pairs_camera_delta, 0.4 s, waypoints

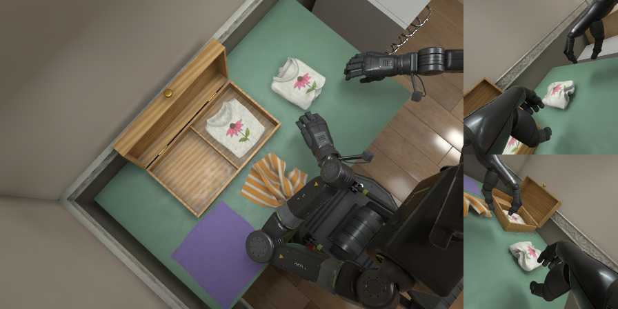R 397 -243 1268, -34 11 93, -93 -16 -32, 40, tips 15 19 124, 21 74 125, 4 74 125, -13 75 122, -27 77 109. L 251 -79 1232, -9 -15 98, 27 95 17, 40, tips 15 -19 124, 21 -74 125, 4 -75 125, -13 -74 121, -28 -77 109. Base. Camera 2115, 0 -15 -99

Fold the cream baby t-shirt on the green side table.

R: position x=+0 y=+0 z=+0 grip=-1 thumb thumb_x=+0 thumb_y=+0 thumb_z=+0 index index_x=+0 index_y=+0 index_z=+0 middle middle_x=+0 middle_y=+1 middle_z=+0 ring ring_x=+0 ring_y=+0 ring_z=+0 little little_x=+0 little_y=+0 little_z=+0 | L: position x=+16 y=-18 z=+11 rotation rx=+1.7 ry=-0.3 rz=+2.6 grip=+1 thumb thumb_x=+0 thumb_y=+0 thumb_z=+0 little little_x=+0 little_y=+0 little_z=+0 | base forward=+0 left=+0 turn_left=+0.0
